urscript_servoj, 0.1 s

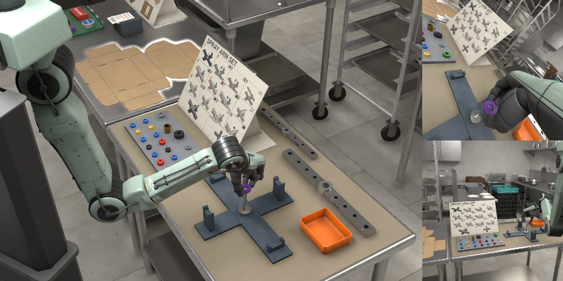R joints 53 5 111 28 -91 -45, 444 -297 120, 0 0 -100, 100 -1 0, 31, tips 19 31 148, 30 81 149, 8 81 150, -14 52 67. Torso joints 781. Base. Camera -636 -864 1265, 66 42 -62, 50 -86 -4
servoj([0.9179, 0.0851, 1.9422, 0.4955, -1.5860, -0.7914])
rq_move(186)
set_thumb([0.019, 0.031, 0.148])
set_index([0.030, 0.081, 0.149])
set_middle([0.008, 0.081, 0.150])
set_ring([-0.014, 0.052, 0.067])
set_torso([0.781])
set_base([0.000, 0.000, 0.0000])

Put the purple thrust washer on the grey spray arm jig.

servoj([0.9180, 0.0745, 1.9205, 0.4956, -1.5560, -0.8071])
rq_move(219)
set_thumb([0.019, 0.041, 0.146])
set_index([0.030, 0.077, 0.148])
set_middle([0.008, 0.074, 0.147])
set_base([0.000, 0.000, -0.0004])
